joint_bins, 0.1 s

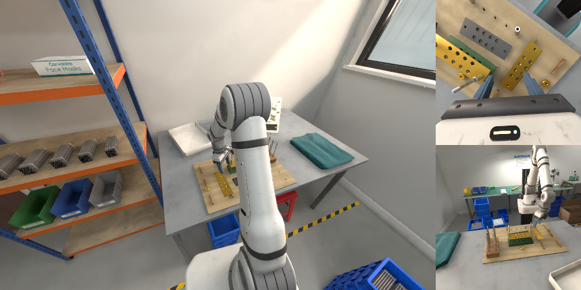R joints -2 30 110 -16 48 -33, 534 -28 940, -11 -21 -97, -73 68 -6, 66. Torso joints 518. Base. Camera 7 131 1559, 75 -17 -64, -22 -98 0

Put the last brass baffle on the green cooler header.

129 125 137 134 115 153 153 128 128 128 128
